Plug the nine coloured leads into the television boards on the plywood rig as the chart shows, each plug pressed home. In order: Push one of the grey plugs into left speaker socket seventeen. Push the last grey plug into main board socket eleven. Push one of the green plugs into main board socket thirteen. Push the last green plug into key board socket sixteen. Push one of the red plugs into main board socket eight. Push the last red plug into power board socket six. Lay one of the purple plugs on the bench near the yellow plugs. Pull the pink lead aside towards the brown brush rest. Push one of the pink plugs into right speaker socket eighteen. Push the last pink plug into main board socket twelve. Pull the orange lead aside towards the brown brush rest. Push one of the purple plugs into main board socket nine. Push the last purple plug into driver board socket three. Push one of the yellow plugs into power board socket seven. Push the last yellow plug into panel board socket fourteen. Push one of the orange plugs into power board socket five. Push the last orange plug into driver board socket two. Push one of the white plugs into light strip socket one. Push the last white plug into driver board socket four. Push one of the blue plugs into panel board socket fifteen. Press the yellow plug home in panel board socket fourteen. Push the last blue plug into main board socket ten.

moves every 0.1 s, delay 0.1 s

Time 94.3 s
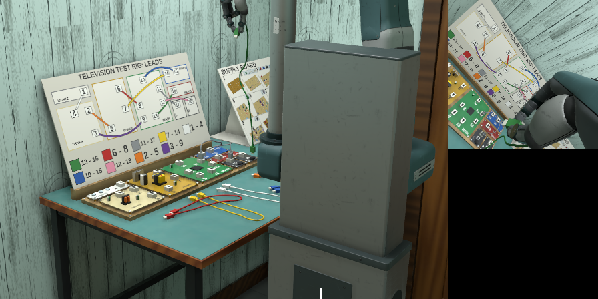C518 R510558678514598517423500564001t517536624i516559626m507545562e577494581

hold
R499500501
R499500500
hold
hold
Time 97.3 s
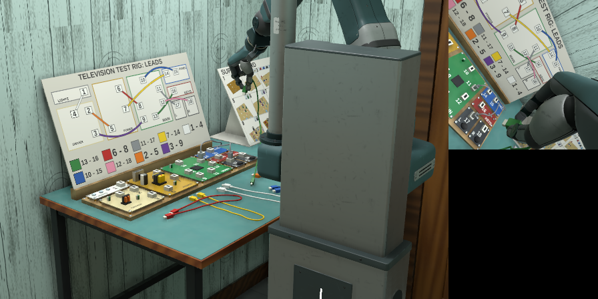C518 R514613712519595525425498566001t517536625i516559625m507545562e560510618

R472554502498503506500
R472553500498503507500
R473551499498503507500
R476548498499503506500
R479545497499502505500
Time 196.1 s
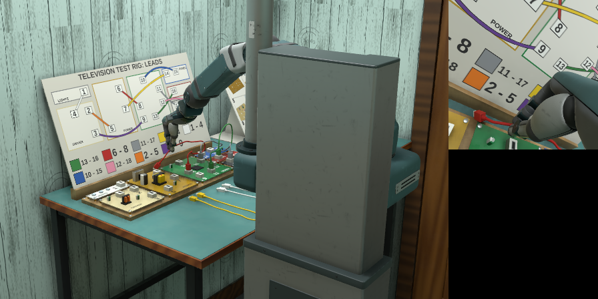C518 R461652720494599510447488584000t516539626i517553626m507544563e525564627

R503475484496499498500m500501499
R503476482495499497500
R503477479494499496500
R504478476494498496500
R503483480495498496500
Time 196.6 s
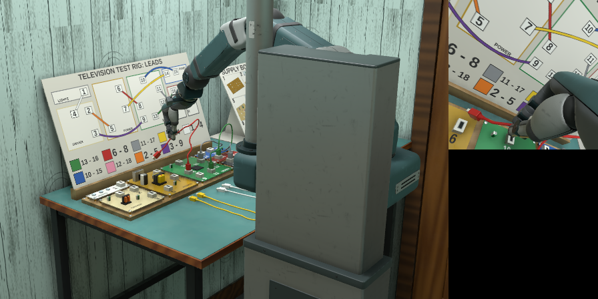C518 R463640709499600502444498583000t516539626i517553626m507545563e525548622

R502491489
R500498497498500499500
hold
hold
hold
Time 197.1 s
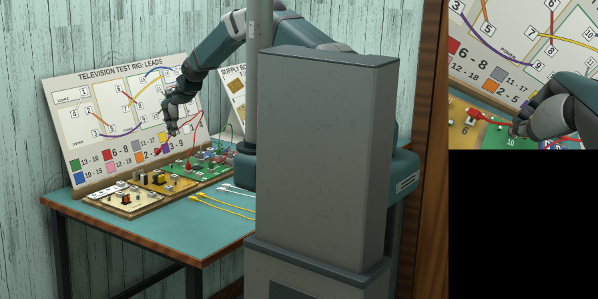C518 R463639708500600500444500583000t516539626i517553626m507545563e526545621

hold
hold
hold
hold
hold
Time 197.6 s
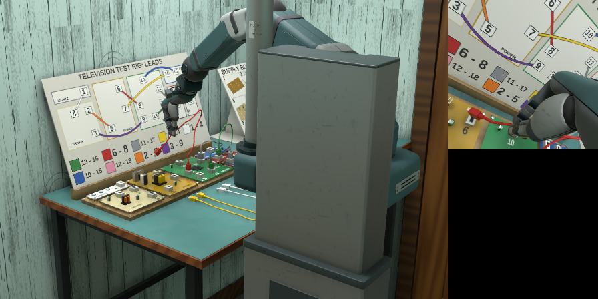C518 R463639708500600500444500583000t516539626i517553626m507545563e526545621

R501500496
R506501477499501502500
R511502455498502503500
R515502442498502503500
R516504440498502503500
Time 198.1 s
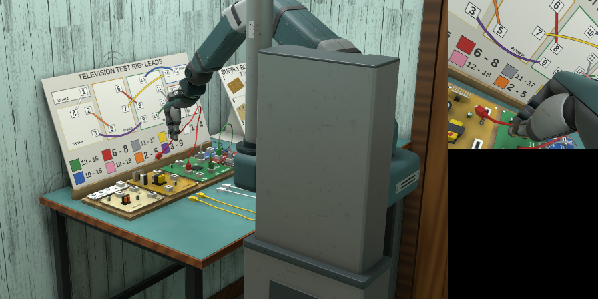C518 R466640693497600498446500584000t516539626i517553626m507545563e527533615

R515507442497502504500
R515509445497503504500
R516514448496504505500
R518519452496506505500
R519523455495507506500
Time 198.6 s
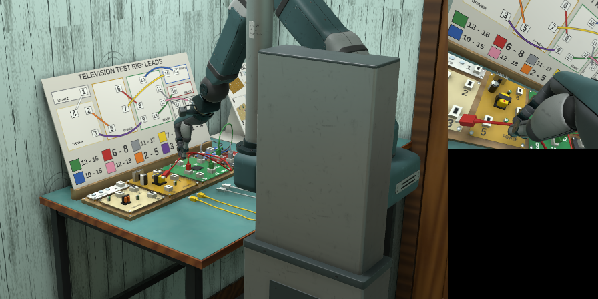C518 R474646665488599494452499587000t516539626i517553626m507545563e529522605

R519525457495508507500
R518525461496508507500
R516525468496509507500
R514526480496509508500
R511526491497510508500
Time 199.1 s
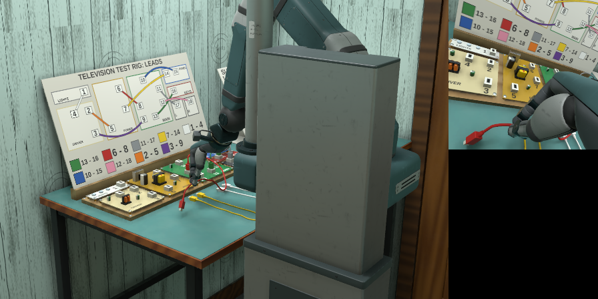C518 R482658647474596491466500594000t516539626i517553626m507545563e526525606

R509525499497510507500
R509524502497510507500
R508521503498508506500
R507519503499506505500
R505517503500505504500
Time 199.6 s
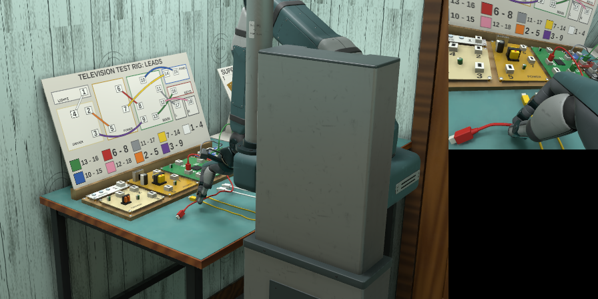C518 R486671648461592492481500598000t516539626i517553626m507545563e523536613

R505516503500505504500
R504510502
hold
hold
hold
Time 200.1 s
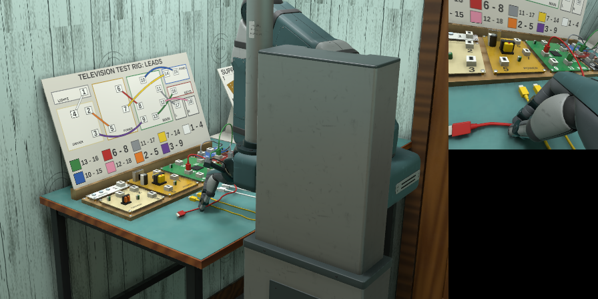C518 R486674648458590494485500599000t516539626i517553626m507545563e522540616

Rt500514495i501487496
Rt500506497i500496498m500499504
Rt500494498i499507499m500500507
Rt500489499i499513500m500499510
Rt500489499i499516499m499500506
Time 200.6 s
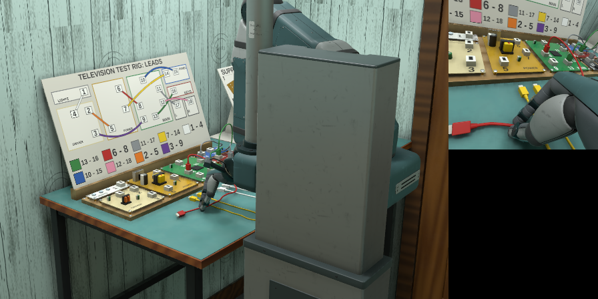C518 R487674649458591494485500599004t515533624i516560626m507544571e522540616

Rt500490499i499512499m500499504
Rt499493500i499504500
Rt500497500m500500502
Rt500501501i500498501m500500502
Ri500498500
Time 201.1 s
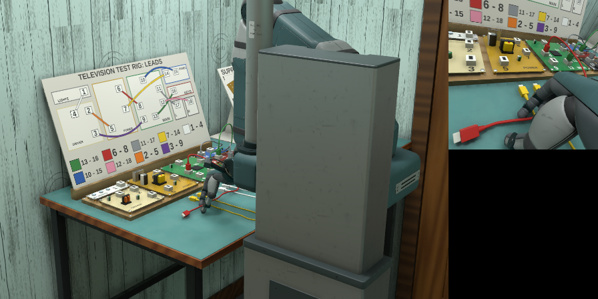C518 R487674649458591494485500599015t515525624i515567626m506544574e522540616

R500496500t500501500
R499487500500499499500t500502500
R498477500500497498500
R495470500501494495500
R490467499502489491500
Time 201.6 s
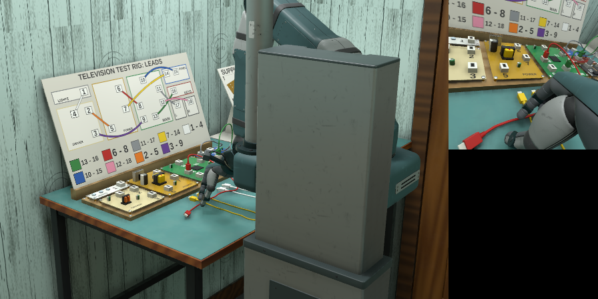C518 R486666649462592493481500598012t515528625i515566625m507544575e525532612

R485465498504483488500
R485468498504483488500
R492481498502490493500
R497494499
R499500499500499499500
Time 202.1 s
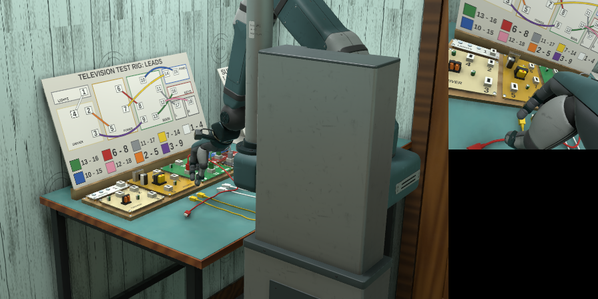C518 R482654648477597491462500592012t515528625i515566625m507544575e528522604

R499500500
hold
R498502498502496498500
R495508493505485492500
R491514488509476486500
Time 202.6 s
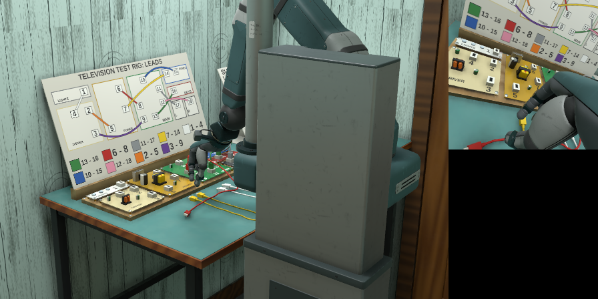C518 R481656647484598492453499588012t515528625i515566625m507544575e527522604

R490516485511471485500
R490517485513470486500
R492518485514471488500
R493519486513475490500
R495521489510482494500
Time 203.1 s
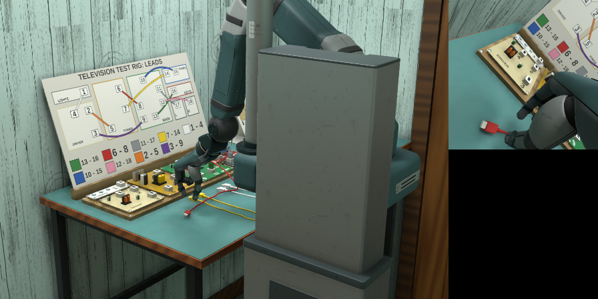C518 R477665641507599512416499554012t515528625i515566625m507544575e519528603

R496523492506489496500
R498522496503495498500
R499517498
R500509499
hold
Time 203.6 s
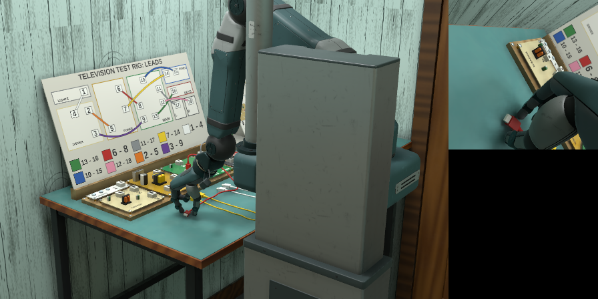C518 R476674639509598519411500545012t515528625i515566625m507544575e515536606

hold
R499501500500500500500t500504500i500496500
Rt500505500i500495500
hold
Rt501506500i501494500
Rt501506500i501494500
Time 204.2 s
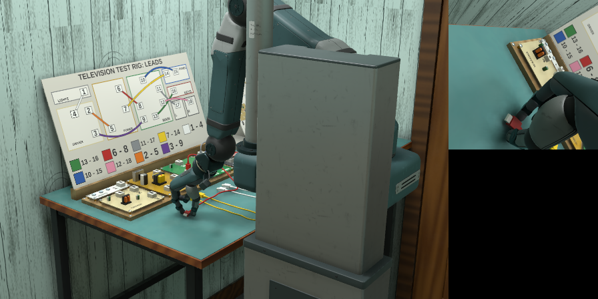C518 R476674639509598519411500545006t515532625i515562626m507544575e515536606

Rt501506500i501494500
Rt500503499i500496499
Rt500506497i501493497m500500498
R501502500499501500500m500500497
R502502500495508503500t501507498i502491497
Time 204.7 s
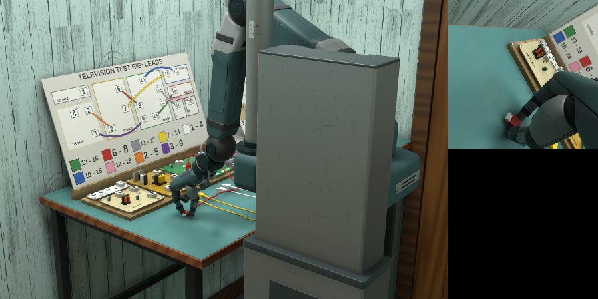C518 R476674639509598518411499546002t515535624i516560626m507544573e514536606

R502502502489518507500m500500497
R503502503485525510500
R503503503484528512500i501492498m500500497
R504503504485530514500
R504503505485531517500m500500497
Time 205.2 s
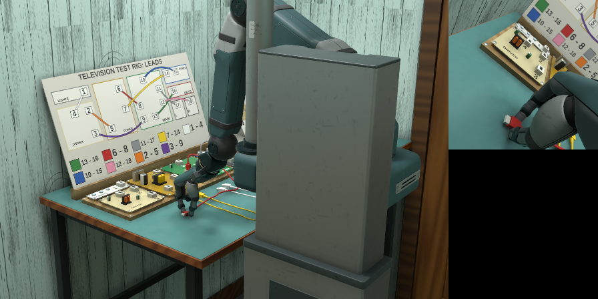C518 R476674640493600495437499577002t513534624i516559626m507544569e516537608

R505504506487531520500
R505504506489530521500
R504505505491527523500
R503506504493524524500t504507499m500500499
R504507504495521524500
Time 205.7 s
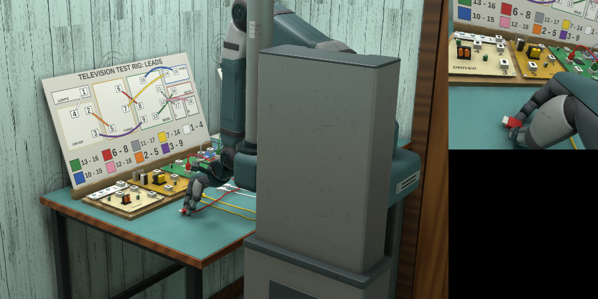C518 R476674642452587491481500598002t515534624i516559626m507544567e516542612

R504507504496519524500
R503507504498516525500
R503507504500514525500
R503507504501511525500t499508498
R502506504501509524500
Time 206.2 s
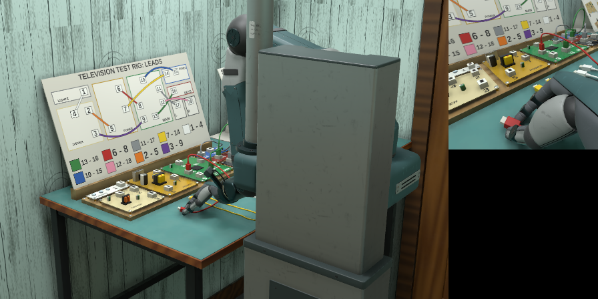C518 R476675644420559506508500600002t517533625i516558625m507544567e513559617

R502505503501506517500
R501503502500503508500
hold
hold
Rt498510497i501493498
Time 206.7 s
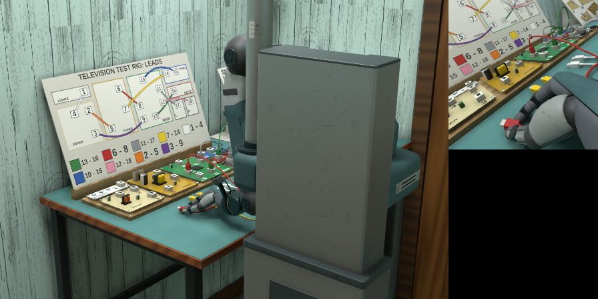C518 R476676645412546512513500599002t517534625i516557625m507544567e513566618

R501500501t499516495i502488496
R501492501t499520493i502484494m500500498
R500483501
R500477500t500513496i502487496m500500497
R500478500t501508497i502491497m500501498
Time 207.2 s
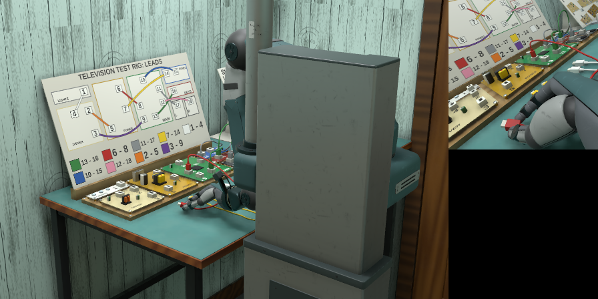C518 R477670645412546512513500599000t514536625i516558626m507544565e514560618

R500486500
R500494500
Rt502510497i501491497
hold
hold
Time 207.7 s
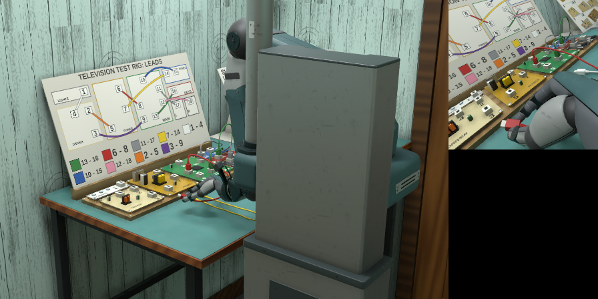C518 R477666645412546512513500599002t515534625i516558626m507545563e514557617

hold
R494479515500499492500
R488458530499498485500
R485445538499497482500i501491497
R486446538500495481500
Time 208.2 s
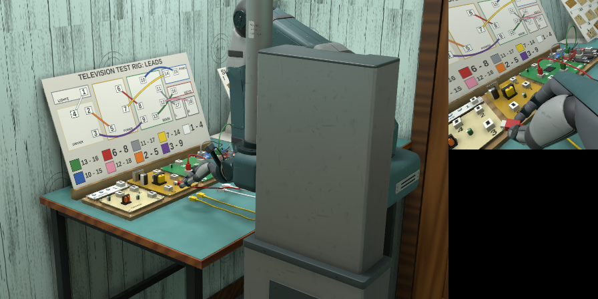C518 R473653655420560509511500599000t515536624i516558626m507545563e521537613

R485446538501493480500t501511497i502489496
R485448538501492480500t501513496i502487496
R485453539501491480500t501514495i502486495
R486461540502489480500t502516494i503484494
R486477541504486479500t502517494i503482493m500500499
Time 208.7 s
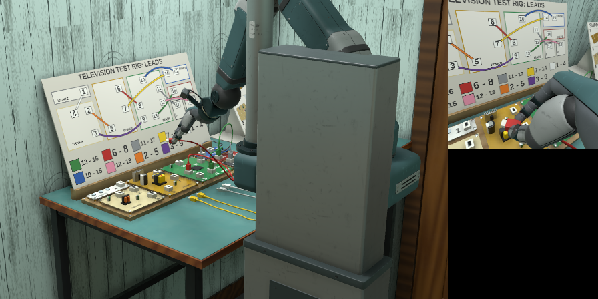C518 R466630674445584500495496600000t515536624i516557626m507545563e532518603

R485493543505483478500
R485512544507480477500
R485525545509477477500
R486533544512475478500
R486535542514474480500
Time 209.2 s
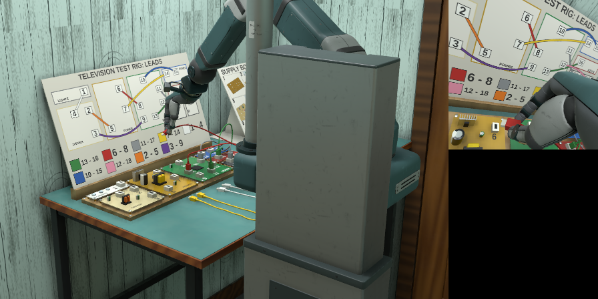C518 R460636697484599499457494590001t515536624i516558626m507545562e526535615

R487536535514477483500
R489536527512481487500
R491535518509487492500
R492534510506492496500
R492533504
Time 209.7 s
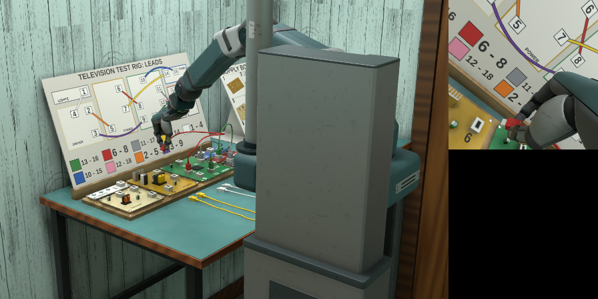C518 R455655710504599515430492571001t515535625i516558626m507545562e521558623

R493530501t502516495i503484494
R496519500t502514496i503486495
R499508499t501509497i501491497
Rt501510497i501491497
hold
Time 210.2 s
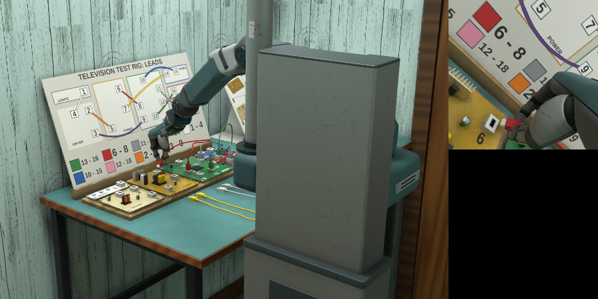C518 R454662710503599515430491571002t515534625i516558626m507545562e520566624

hold
hold
R503503501
R505506503t501509497i501491497m500500501
R504509502i501492498
R501507501t501508498m500500502
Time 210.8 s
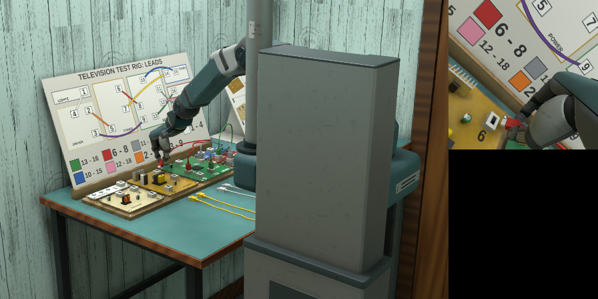C518 R455664711503599515430491571002t515534625i516558626m507545563e520568624

R499503497
R497499495500499500500m500499502
R496497494
R496497494500499500500
R498496496
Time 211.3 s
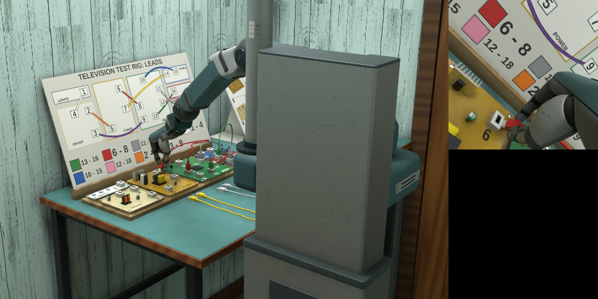C518 R453664709503599515429491570002t515534625i516559626m507544565e519567624

R499495498i501492497
R500493500
R499492499
R499493496500499500500
R499496493
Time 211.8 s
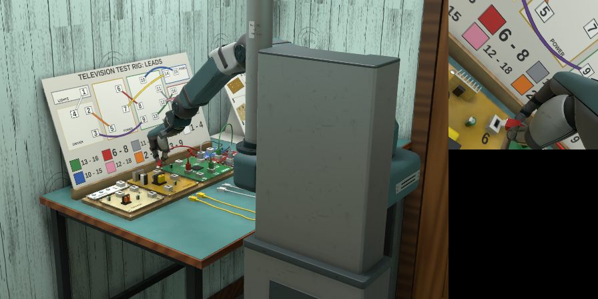C518 R453662709503599515429491570002t515534625i516558626m507544565e519564623

R499497495
hold
hold
hold
hold
R499504500500495495500
